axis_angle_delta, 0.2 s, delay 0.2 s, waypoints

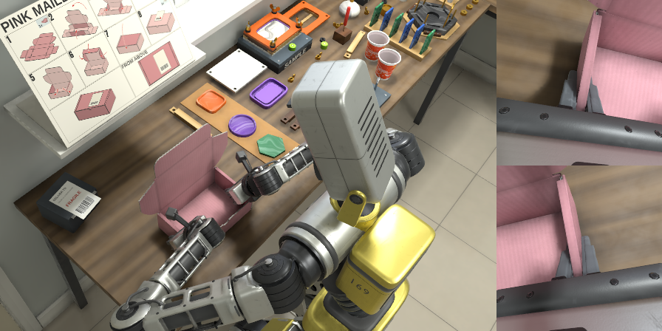R 404 -47 24, 57 -1 -82, 0 -100 1, 9. L 404 173 25, 58 1 -81, 0 -100 -1, 9. Base. Camera -136 621 1303, 35 -48 -80, -74 -67 8

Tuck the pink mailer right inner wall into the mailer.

right position: 0.0 0.0 0.0; rotation: -0.93 -0.36 -0.09 0.1; gripper: 3.4
left rotation: 0.95 -0.20 -0.24 0.2; gripper: 3.4
base: 0.1 0.0 0.0
